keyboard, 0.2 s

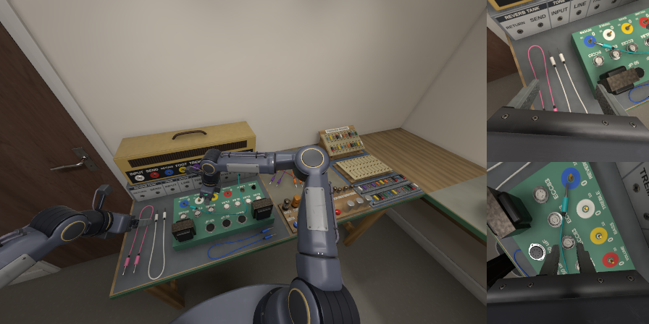R -151 582 424, -20 98 2, 13 1 99, 28. L -382 527 296, 9 84 53, 99 0 -16, 95. Base. Head -16 41. Camera 725, 0 66 75, 100 0 0

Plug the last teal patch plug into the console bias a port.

R> a43 f6 w3 i1 e7 j2 L> a18 r4 s3 i3 q8
